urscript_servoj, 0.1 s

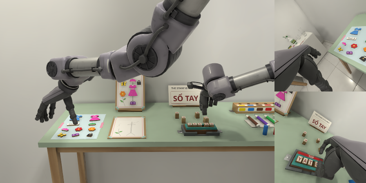R joints -39 -2 104 -44 -65 102, 165 -362 95, 3 -1 -100, 12 -99 1, 11, tips 15 28 105, 22 63 107, 5 44 66, -12 41 58, -27 39 53. L joints 30 -16 51 158 46 -167, 623 -4 151, 0 0 -100, -100 0 0, 96, tips 15 12 123, 26 -105 124, 5 -106 125, -16 -106 122, -40 -102 103. Torso joints 652. Base. Camera 96 571 477, 36 -89 -30, -93 -37 -2
servoj([-0.6818, -0.0380, 1.8152, -0.7667, -1.1262, 1.7750]) # right
rq_move(226) # right
set_thumb([0.015, 0.028, 0.105]) # right
set_index([0.022, 0.063, 0.107]) # right
set_middle([0.005, 0.044, 0.066]) # right
set_ring([-0.012, 0.041, 0.058]) # right
set_little([-0.027, 0.039, 0.053]) # right
servoj([0.5282, -0.2716, 0.8935, 2.7646, 0.8085, -2.9067]) # left
rq_move(0) # left
set_thumb([0.015, 0.012, 0.123]) # left
set_index([0.026, -0.105, 0.124]) # left
set_middle([0.005, -0.106, 0.125]) # left
set_ring([-0.016, -0.106, 0.122]) # left
set_little([-0.040, -0.102, 0.103]) # left
set_torso([0.652])
set_base([0.000, 0.000, 0.0000])

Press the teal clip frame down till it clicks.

servoj([-0.8079, -0.0253, 1.9479, -0.7350, -1.0693, 1.8473]) # right
rq_move(183) # right
set_thumb([0.015, 0.015, 0.110]) # right
set_index([0.023, 0.076, 0.110]) # right
set_middle([0.005, 0.043, 0.073]) # right
set_ring([-0.012, 0.040, 0.064]) # right
set_little([-0.027, 0.037, 0.058]) # right
servoj([0.5259, -0.2719, 0.8938, 2.7632, 0.8067, -2.9059]) # left
set_base([0.000, 0.000, 0.0001])
